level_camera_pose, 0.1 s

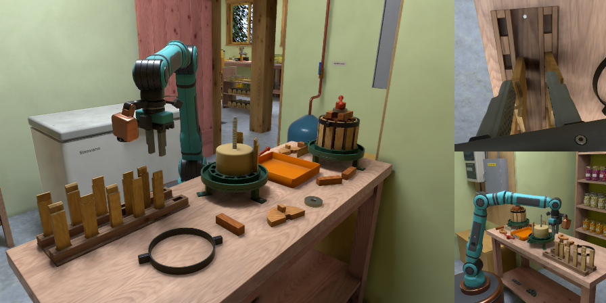R -211 306 911, 0 100 0, 83 0 -55, 34. Base. Camera 500, 0 32 95, 100 0 0
R447576478500600500583500445034 B500500500

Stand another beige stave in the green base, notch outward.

R437581475500600500581500441034
